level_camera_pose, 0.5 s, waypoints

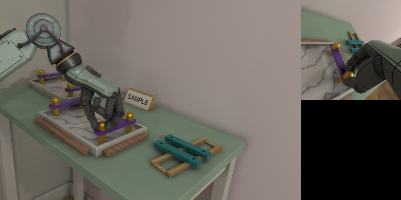R -103 293 614, 4 100 1, 100 -4 2, 14, tips 16 39 148, 31 70 149, 12 73 150, -13 52 67. Camera 1228, 3 33 94, 100 -9 0
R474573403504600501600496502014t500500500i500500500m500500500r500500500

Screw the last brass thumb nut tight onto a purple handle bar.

R474573403504600500599496485000t518540481i496483493m495478489
